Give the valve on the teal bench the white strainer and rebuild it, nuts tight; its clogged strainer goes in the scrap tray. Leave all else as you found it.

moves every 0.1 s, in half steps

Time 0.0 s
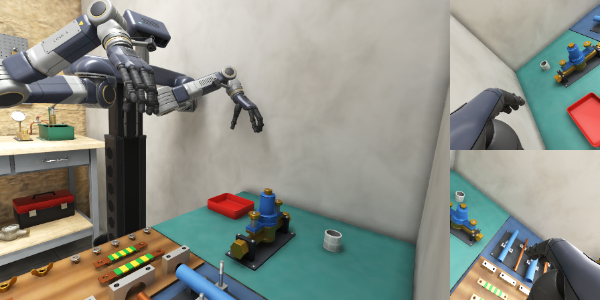C510 R453499386500600500577500436096t515488623i521606624m504606625r487607622l472604602e367489393 L523513485500600500423500564096t515512623i521394624m504394625r487393622l472396602e444492472

R500498503 L500500503
R500492503 L500494503
R501478504e502482499 L500480503e500482500
R500462506e500464500 L498462504e501462502
R498454504e500456500 L500454506e500454500
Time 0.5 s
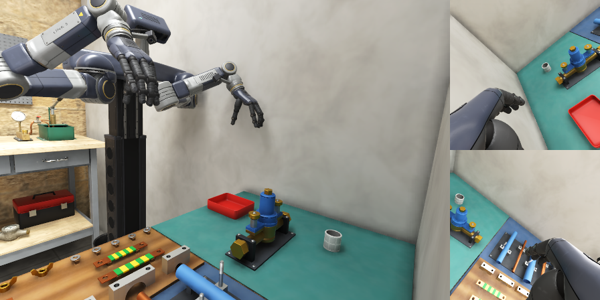C510 R453493386500600500577500436096t515488623i521606624m504606625r487607622l472604602e367485393 L523507485500600500423500564096t515512623i521394624m504394625r487393622l472396602e444488472

R498456504e500458500 L500456506e500456500
R500462503e500462500 L500464503e497462500
R500478503e500478500 L500478503e500478500
R500492503 L500492503
hold
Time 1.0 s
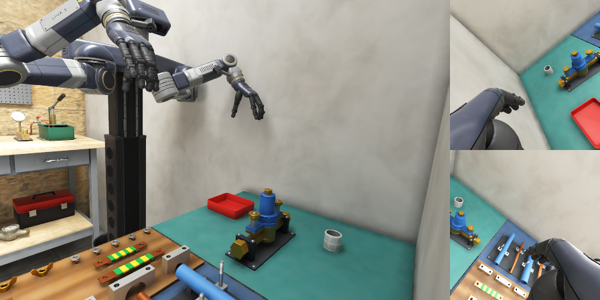C510 R453487386500600500577500436096t515488623i521606624m504606625r487607622l472604602e367477393 L523501485500600500423500564096t515512623i521394624m504394625r487393622l472396602e444480472

hold
hold
hold
B503495502
B509486504
B516477507
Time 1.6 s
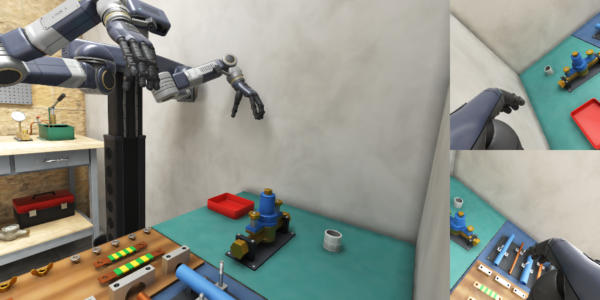C510 R453486386500600500577500436096t515488623i521606624m504606625r487607622l472604602e367477390 L523501485500600500423500564096t515512623i521394624m504394625r487393622l472396602e444480469

B522468510
B528461512
B532455514
B535451515
B536448516
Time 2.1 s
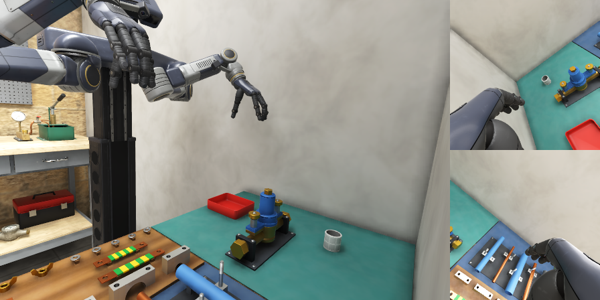C510 R457486362500600500580500439096t515488623i521606624m504606625r487607622l472604602e372477361 L522501464500600500420500561096t515512623i521394624m504394625r487393622l472396602e445480444

B536448516
B536449516
B534451515
B531455514
B527462512
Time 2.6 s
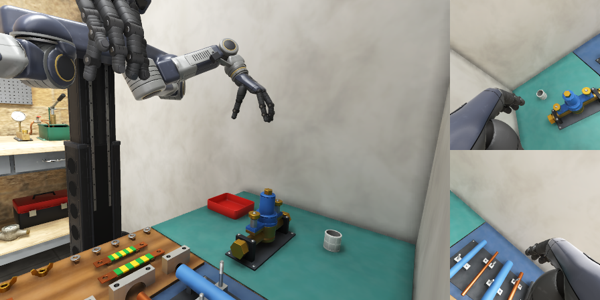C510 R465487328500600501583500445096t515488623i521606624m504606625r487607622l472604602e379477326 L523501435500600501417500555096t515512623i521394624m504394625r487393622l472396602e446480413

B521470510
B515478507
B509486504
hold
hold
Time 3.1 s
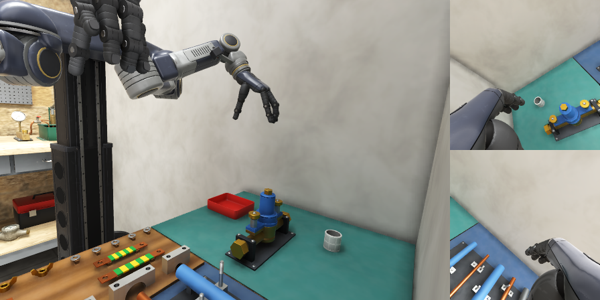C510 R468486317500600500585500447096t515488623i521606624m504606625r487607622l472604602e382476312 L524501425500600500415500553096t515512623i521394624m504394625r487393622l472396602e448479401

hold
hold
hold
hold
hold
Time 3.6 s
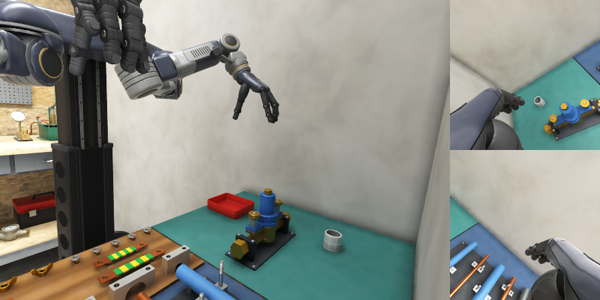C510 R468486317500600500585500447096t515488623i521606624m504606625r487607622l472604602e382477313 L524501425500600500415500553096t515512623i521394624m504394625r487393622l472396602e448480401

Li501500500r500513502l500503502
Li502500500m501500500r500546492l502524507
R500496507 Lm502500500r502562468l506556494
Li502500500r503551450l507562465
Lr502523453l505539452
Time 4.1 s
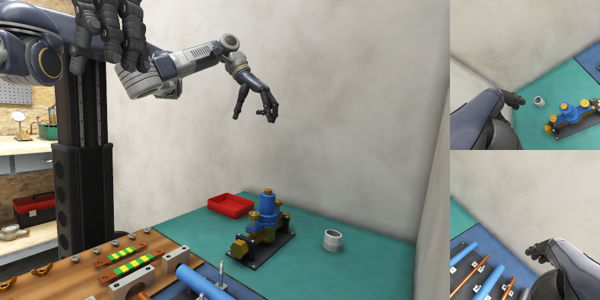C510 R468486318500600500585500447096t515488623i521606624m504606625r487607622l472604602e382477313 L524501425500600500415500553096t515512623i523395624m506394625r489456593l477450598e448480401

Ll501511465
Lr500500491l500498486
Lr500499497
Ll501500498
Ri501500500r500487501l500497502
Ri502500500m501500500r500460494l502476507 Ll500500499
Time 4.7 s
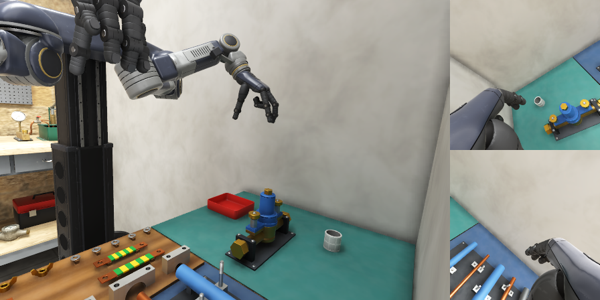C510 R468486318500600500585500447096t515488623i521606624m504606625r487604622l472604602e382477313 L524501425500600500415500553096t515512623i524395624m506394625r490460566l479461561e448480401

Rm502500500r502439468l506444494 Ll500500499
Ri502500500m502500500r503448451l507438465
Rr502474452l505460454
Rr501494473l502489463
Rl500500487
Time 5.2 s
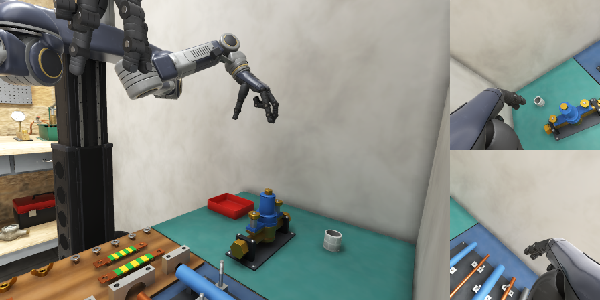C510 R468486318500600500585500447096t515488623i524605624m506606625r490540569l479538565e382477313 L524501425500600500415500553096t515512623i524395624m506394625r490459566l478461560e448480401

Rl501500497
Rr500500499l501500498 L502498506
Rl501500498 L510492508500496496500
L521482510498492489500e518516503
Rl500501499 L533470515498488485500e530530502
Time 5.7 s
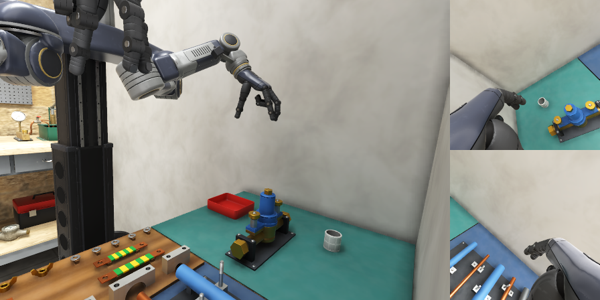C510 R468486318500600500585500447096t515488623i524605624m506606625r490540566l479538561e382477313 L526499426504600500414503551096t515512623i524395624m506394625r490460566l478461560e449481401

L544458522496484479500e538532504
L551450524497480473500e548538512
L555440524497480469500e555550515
L557434523496480464500e562556522
L555430520498482463500e567562531
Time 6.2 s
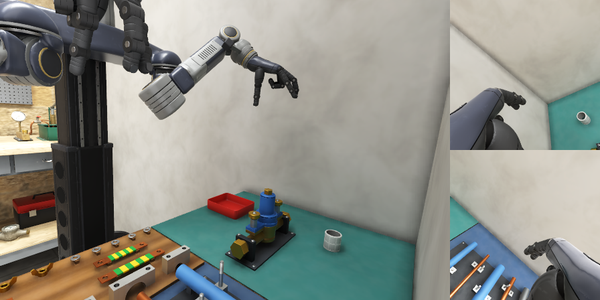C510 R468486318500600500585500447096t515488623i524605624m506606625r490540566l479539560e382477313 L542484431530596500410528534096t515512623i524395624m506394625r490459566l478461560e463492405

L550430511500484462500e573566544
L545436500500490462500e571570552
L540448489502494466500e567572561
L534466476502500470500e562572572
L530490462504506476500e554572582
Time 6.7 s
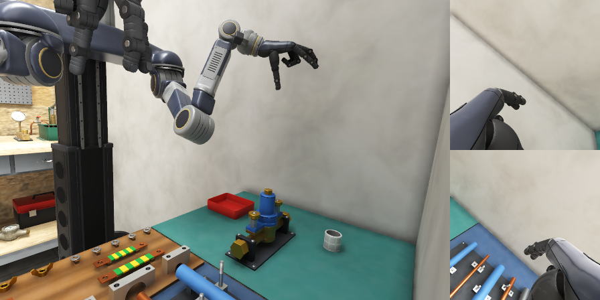C510 R468486318500600500585500447096t515488623i524605624m506606625r490540566l479539560e382477313 L555468429559581505421555528096t515512623i524395624m506394625r490459566l478461560e482511420

L525518453506510484500e544570588
L522546448506514494500e535568592
L516572447504516502500e524562594
L509596451502516511500e511558592
L502620458501514521500e502552589
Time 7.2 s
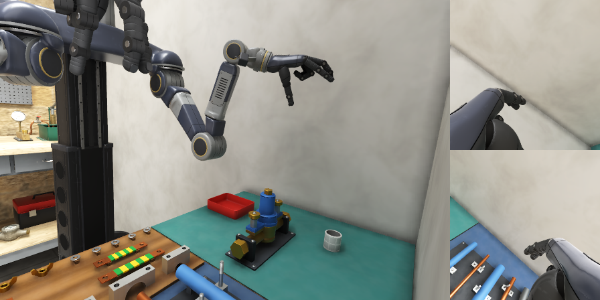C510 R468486318500600500585500447096t515488623i524605624m506606625r490540566l479539560e382477313 L560480416563578503428557539096t515512623i524395624m506394625r490459566l478461560e491528445

L496640467502514529500e494546584
L486652478501510539500e488538579
L477658491501506547500e483532570
L469652503501502547500e479528561
L464636511500500545500e480524551
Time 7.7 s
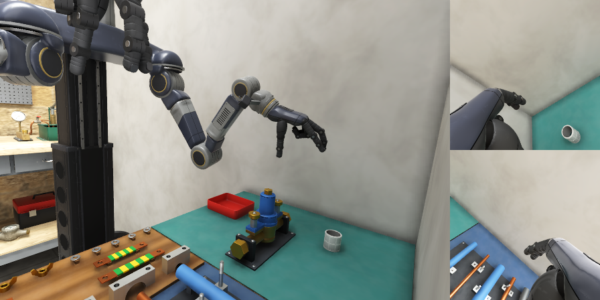C510 R468486318500600500585500447096t515488623i524605624m506606625r490540566l479539560e382477313 L555526409528596500415525547096t515512623i524395624m506394625r490459566l478461560e486539465

L464612514500498540500e482516540
L465588513500496533500e483512530
L470564509501496523500e487508520
L479538508500498514500e493506511
L490516506500500507500e499502506
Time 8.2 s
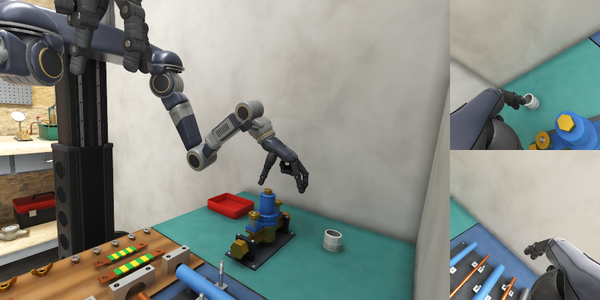C510 R468486318500600500585500447096t515488623i524605624m506606625r490540566l479539560e382477313 L546548411502600500410502544096t515512623i524395624m506394625r490459566l478461560e482543473

hold
hold
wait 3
L498498504
hold
hold
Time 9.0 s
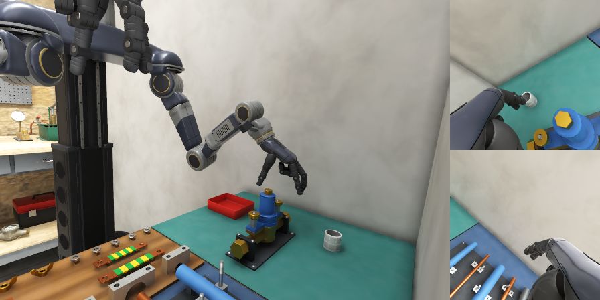C510 R468486318500600500585500447096t515488623i524605624m506606625r490540566l479539560e382477313 L545549412500600500410500544096t515512623i524395624m506394625r490459566l478461560e482543473

L499498503
hold
L499500503t500496501i500507501m500504500
L499514503t500488501i500515501m500512500
L498528504t500489501i500514501m500512500
L497538502t500487500i500511500m500512500
L498540501t500488500i500511500m500512500
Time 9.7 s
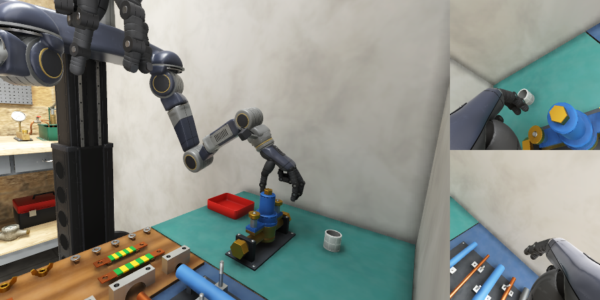C510 R468486318500600500585500447096t515488623i524605624m506606625r490540566l479539560e382477313 L545555412500600500410500544073t515498624i524411626m506408625r490459566l478461560e479544474

L498534501t500487500i500511500m500512500
L497522502500498500500t500487500i500511500m500512500
L498510504t500488500i500511500m500512500
L498502501t500490500i500505500m500511500
Lt500498500i500505500m500505500
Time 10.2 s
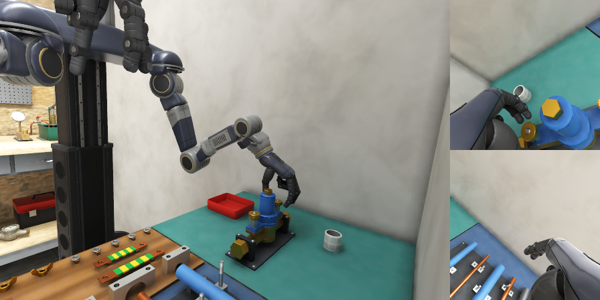C510 R468486318500600500585500447096t515488623i524605624m506606625r490540566l479539560e382477313 L545560412500600500410500544041t515481624i524426626m506425625r490459566l478461560e475546475

Lt500498500m500503500
R499500503t500504501i500493501m500496500 L502500499t500498499i500503499m500502499
R505510511t500512501i500485501m500488500 L507502481t500498500i500502500m500502500
R512520519t500511501i500486501m500488500 L515504464t500492499i499505499m500504499r500500499l501500499
R520532528t500513500i500489500m500488500 L526502467t501481496i499510498m500509498r500500497l501500497
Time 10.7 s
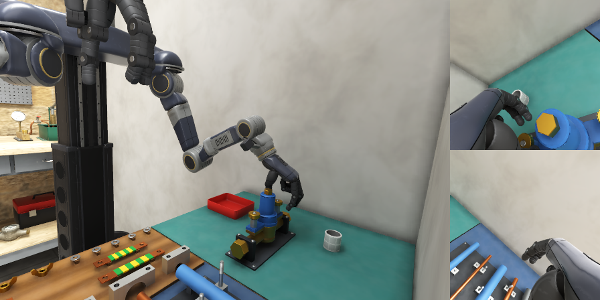C510 R470489320500600500585500447079t515499624i524591626m506595625r490540566l479539560e383478313 L547560407500600500410500544035t515481624i523432625m506430625r490460566l479461560e478544473

R528544537t500512500i500489500m500488500 L537500479t503469491i498514496m500513495
R537558547t500513500i500489500m500488500 L542500502t501473493i499509498m500510497r500500497l501500497
R543566556t500514500i500489500m500488500e535522499 L534500521t498512503i501491502m500493502r500500502l500500502
R543570560t500512500i500489500m500488500 L517498534r500500502l500500502
R541572561t500510500i500495500m500489500 L499496539
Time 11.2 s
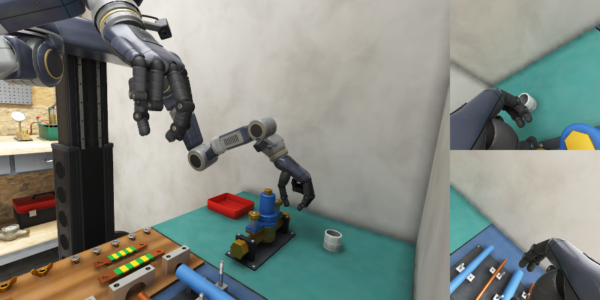C510 R481507334500600500585500447043t515518624i524574626m506577625r490540566l479539560e392484313 L555560410500600500410500544025t515471624i523431625m506431624r490460565l479461559e483542472

R541572561500502500500t500502500i500495500m500495500 L479498534r500500501l500500501
R544572558t500502500m500497500 L466500521r500500501
R544574558t500501500i500497500m500498500e555526512 L459500502t501507501
R544574558t501511498i499494498m500494498r500501498l500500498 L462500484t502507501
R543570556t500503500i500499500m500498500r500501500l500500499 L474500467t504506501
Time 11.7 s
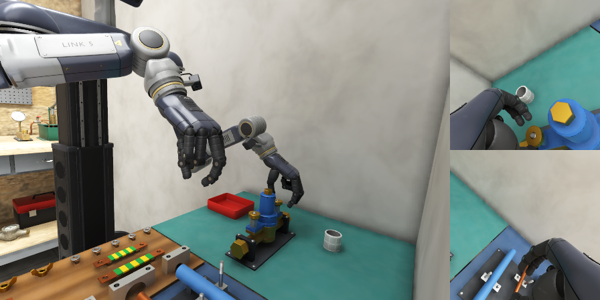C510 R494528350499600500584501446029t516525624i523568625m506569624r490540565l479539559e408492316 L548560412500600500410500543035t510480624i524430625m506430625r490460566l478461560e477545474

R540568553t499500500i500502500m500501500 L492500458t506502500
R536562546t499496501r500500501l500500501 L514498463t507498500
R530552540i500502500e540520522 L532498475t506494499
R526542533499502498500e532514517 L538498497t503490499
R520532528e525516517 L535498518t499489499
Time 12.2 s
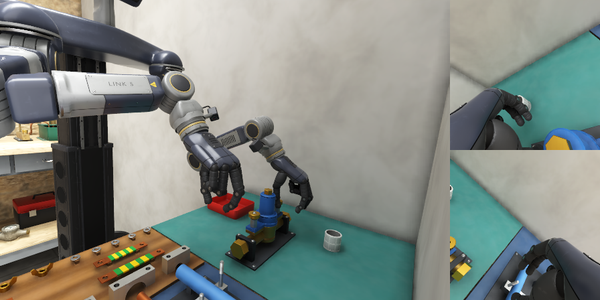C510 R502542360500600500584500445034t515522624i524572625m506572625r490540566l478539560e421499322 L552560405500600500410500544039t521483625i524430625m506430625r490460566l478461560e483542471

R513522520e517510513 L520496535t496490499
R508514516 L502498544t492495500
L482500540t491500500
L467502526t492506501
L459502502t495509502
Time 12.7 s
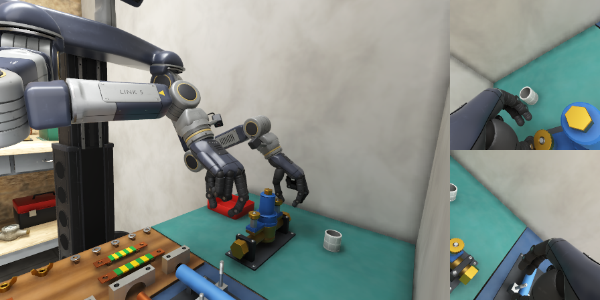C510 R505546363500600500584500445034t515522624i524572625m506572625r490540566l478539560e424501324 L551560414500600500410500543025t512469623i524430625m506430625r490460566l478461560e479544474

L460500482t498510502
L474500467t502509502
L492500458t505505501e524490489
L513500461t508500501
L531498474t510493500
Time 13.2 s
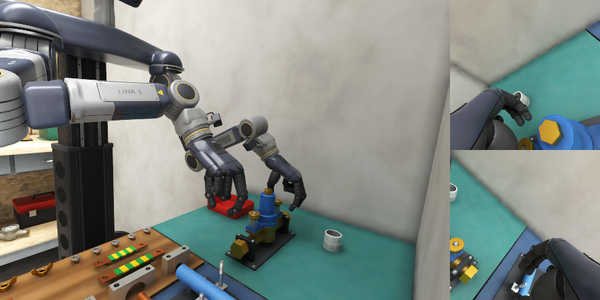C510 R504545363500600500584500445034t515522624i524572625m506572625r490540566l478539560e424501324 L549560406499600500410499544046t513491625i524430625m506430625r490460566l478461560e481543473

L539498494t508487499
L538498516t502483498
L523498535t497486498
L505496544t493490499
L482498540t492497500
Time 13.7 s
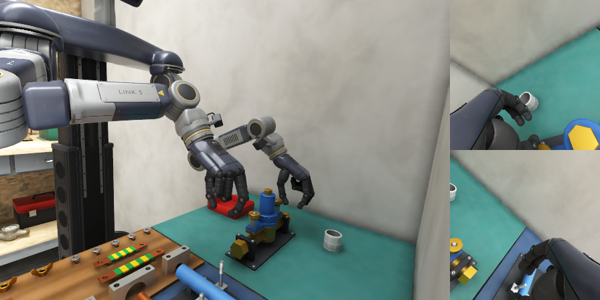C510 R505546363500600500584500445034t515522624i524572625m506572625r490540566l478539560e424501324 L554560411500600500410500543023t519468622i524430625m506430625r490460566l478461560e483542473

L465500527t493503501
L452502507t495507501
L448502493t498510502
L463500490t501511502
Lt505508502
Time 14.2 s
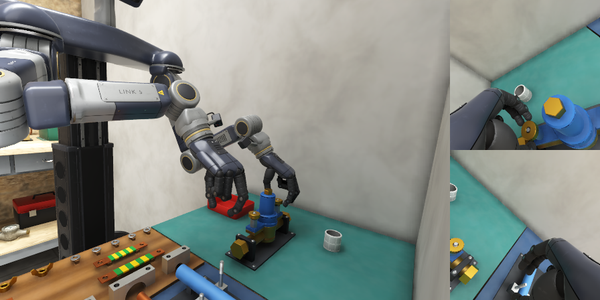C510 R504546363500600500584500445034t515522624i524572625m506572625r490540566l478539560e424501324 L545560413500600500410500544031t512476624i524430625m506430625r490460566l478461560e475546475

L496500498t503503501
hold
Lt501499500
L498498501
R497498502 L497498499
R495498503
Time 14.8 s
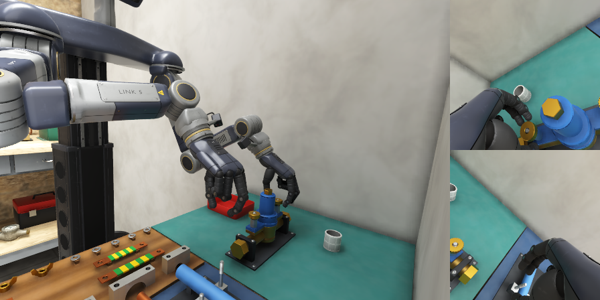C510 R504546363500600500584500445034t515522624i524572625m506572625r490540566l478539560e424501324 L545560412500600500410500544033t515478625i524430625m506430625r490460566l478461560e475546475

hold
hold
hold
L506498480
L515498460
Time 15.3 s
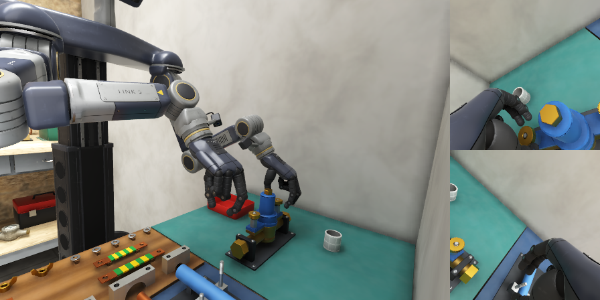C510 R504545364500600500584500445034t515522624i524572625m506572625r490540566l478539560e424501324 L546560409500600500410500544035t515480625i524430625m506430625r490460566l478461560e477545474

L526498462
R500500500 L535498478t501495499
L538498500t500493499
L534498521t498492498
L521498537t496494499
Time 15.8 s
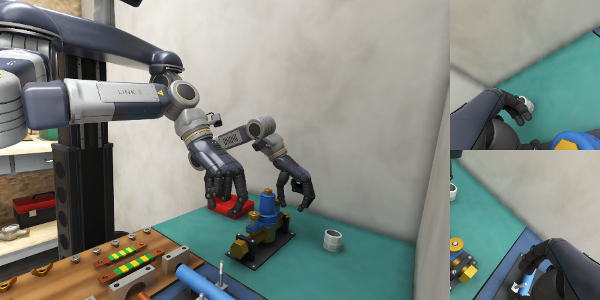C510 R504546363500600500584500445034t515522624i524572625m506572625r490540566l478539560e424501324 L554560406500600500410500544029t519474624i524430625m506430625r490460566l478461560e484542471

L503498546t494498499
L481500541
L465502527t495506501
L458502505t498509502
L460500485t500510502
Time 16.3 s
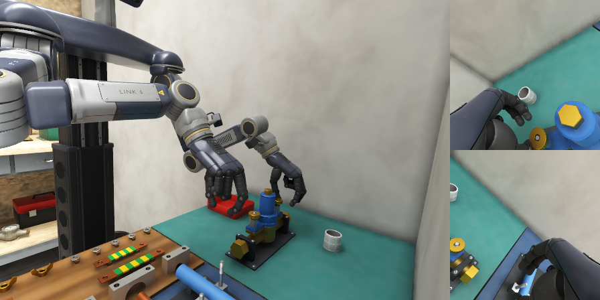C510 R504546364500600500584500445034t515522624i524572625m506572625r490540566l478539560e424501324 L549559413500600500410500543028t508473623i524430625m506430625r490460566l478461560e478545474

L472500468t504509502
L490500459t508506501
L513500464t510500501e531482490
L530498476t509494500
L538498500t505490500
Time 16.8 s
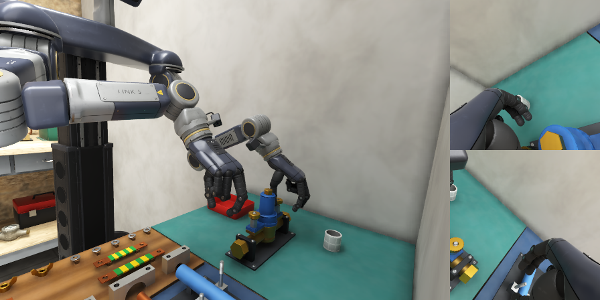C510 R504546363500600500584500445034t515522624i524572625m506572625r490540566l478539560e424501325 L551560404500600500410500544041t519485625i524430625m506430625r490460566l478461560e483542472

L536498520t501489499
L521498537t498490499
L503498546500500500500t495494499
L481500541t493499500
L466502529t492505501
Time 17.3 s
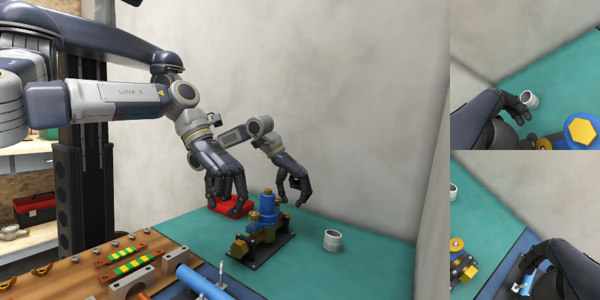C510 R504546363500600500584500445034t515522624i524572625m506572625r490540566l478539560e424501324 L554559411500600500410500544021t519466622i524430625m506430625r490460566l478461560e482543474

L457504506t494511502
L458504486t497514503
L470502467t502515503
L489500457t507510502
L515500464t509501501
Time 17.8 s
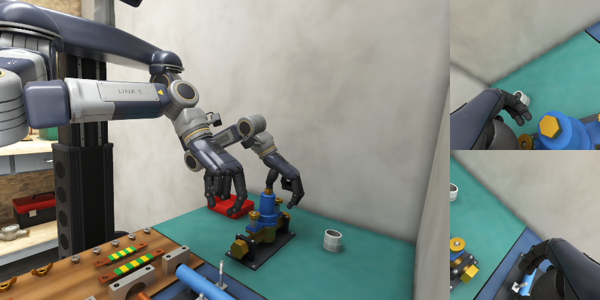C510 R504545364500600500584500445034t515522624i524572625m506572625r490540566l478539560e424501325 L547559407500600500410500544040t513485625i524430625m506430625r490460566l478461560e480544473

L532502480t506496500
L537500502t503495499
L532498520t500494499
L516498537t496495499
L500500545t494498500
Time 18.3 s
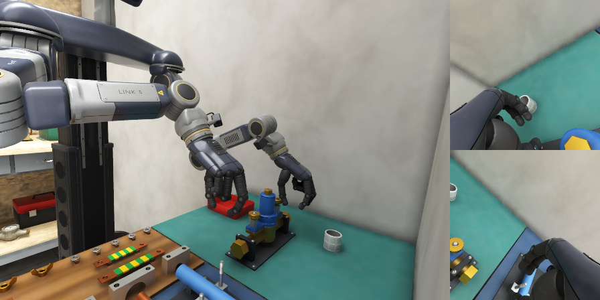C510 R504546363500600500584500445034t515522624i524572625m506572625r490540566l478539560e424501324 L555559409500600500410500544027t520472623i524430625m506430625r490460566l478461560e484541472

L480502539t493503500
L461502525t495506501
L449498506t498507501
L448494493t501506501
L466494491t503503501
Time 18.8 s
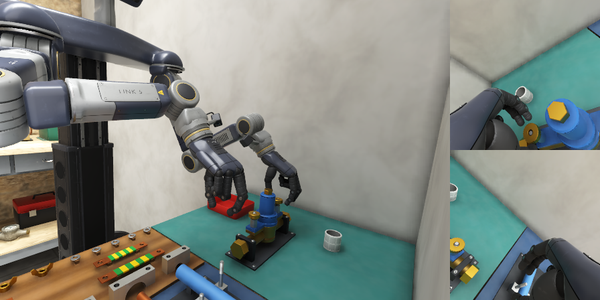C510 R504546364500600500584500445034t515522624i524572625m506572625r490540566l478539560e424501325 L545558412500600500410500544034t513479624i524430625m506430625r490460566l478461560e477545475

Lt502500500
L497500502t502498500
hold
hold
hold
Lt500494500i500505500m500504501
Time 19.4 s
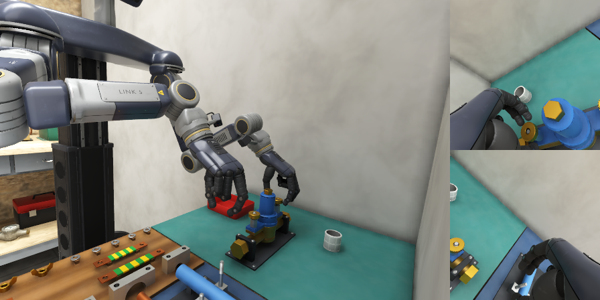C510 R504546363500600500584500445034t515522624i524572625m506572625r490540566l478539560e424501324 L545558412500600500410500544033t515478624i524430625m506430625r490460566l478461560e476545475

L498500501500502500500
Lm500504500
L497500502500498500500t500495500i500505500m500506500
Lt501500500i500505500
Lt500501500i500499500m500505500
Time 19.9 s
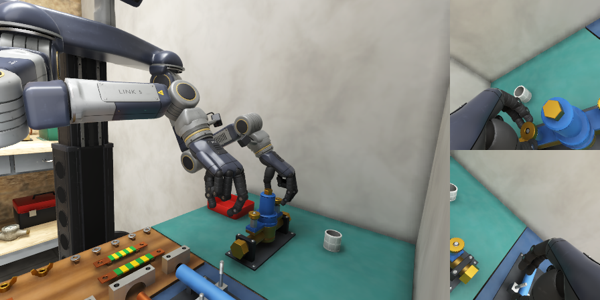C510 R504546363500600500584500445034t515522624i524572625m506572625r490540566l478539560e424501324 L545559412500600500410500544022t515472625i524435626m506436626r490460566l478461560e476546475

Lt501496499i500501499m500501499
Lt501490498i499503499m500502498r500500498l501500498
Lt501487497i499506499m500503498r500500497l501500497
L498498501500498500500t500491498i499505499
L500498500499486498500r500500497l501500497
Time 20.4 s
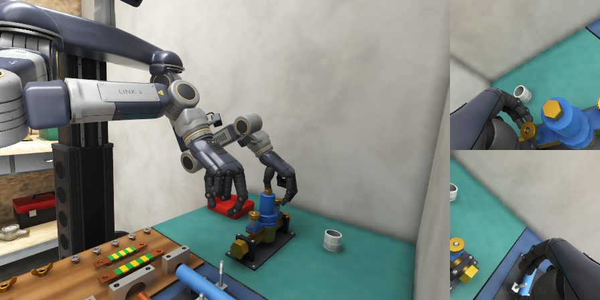C510 R504546363500600500584500445034t515522624i524572625m506572625r490540566l478539560e424501324 L545559412499600500410499543020t515471624i524435626m506436625r490460563l479461557e476545475

L500498500499470498500r500500497
L498494501500464500500l501500498
L498490501500466500500t501491498r500500497l500500498
L498484501500480500500l500500498
R499498503 L498476501r500499497l500500498
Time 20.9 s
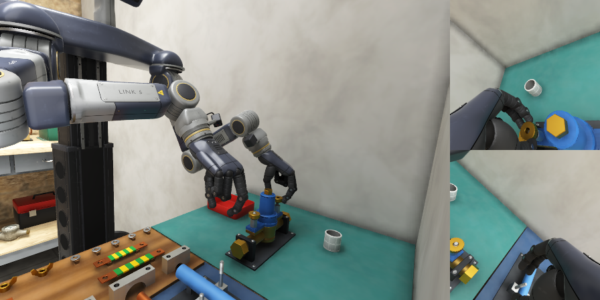C510 R504546363500600500584500445034t515522624i524572625m506572625r490540566l478539560e424501325 L545557412500600500402500519020t514471624i524435625m506436625r490460560l479461554e477545471

R506502513 L499464503m500504498l500499498e527488497
R518506524 L505462508t501490497i499505498r500499498
R529510538 L522490527500504500500r500499499
R538514549 L540522544500508500500i499506499m500504499r500499499l500499499
R547520560e559502545 L550544556500512500500
